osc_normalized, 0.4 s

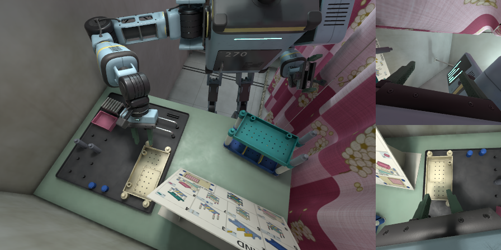R 505 -413 159, 46 -3 -89, -7 -100 0, 40. L 252 223 224, 55 -24 80, -81 9 58, 110. Base. Camera 741 -231 741, -46 -4 -89, -2 100 -3

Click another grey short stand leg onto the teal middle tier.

[-0.004, -0.590, -0.113, 0.003, 0.028, -0.151, 0.28, 0.000, 0.000, 0.000, 0.000, 0.000, 0.000, -1.00, 0.000, 0.000, 0.000]
